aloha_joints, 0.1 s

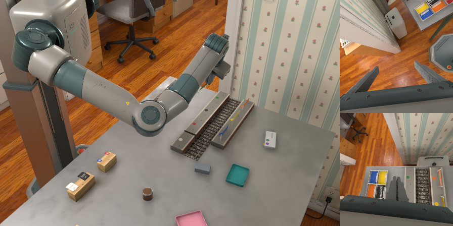R joints 66 14 -54 89 -100 92 5, 624 65 111, -7 49 -87, 86 -42 -31, 2. L joints 89 104 -63 141 -84 89 -4, 361 486 236, 38 1 -92, -62 -74 -27, 128. Torso joints 662. Base. Camera 670 -1129 900, -13 77 -63, 99 17 0
[1.555, 1.817, -1.098, 2.461, -1.464, 1.552, -0.071, 1.00, 1.146, 0.246, -0.943, 1.549, -1.738, 1.601, 0.082, 0.01, 0.662, 0.000, 0.000, 0.000]

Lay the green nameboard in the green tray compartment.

[1.555, 1.817, -1.098, 2.461, -1.465, 1.553, -0.071, 1.00, 1.050, 0.322, -0.871, 1.626, -1.604, 1.600, 0.148, 0.02, 0.662, 0.000, 0.000, 0.000]
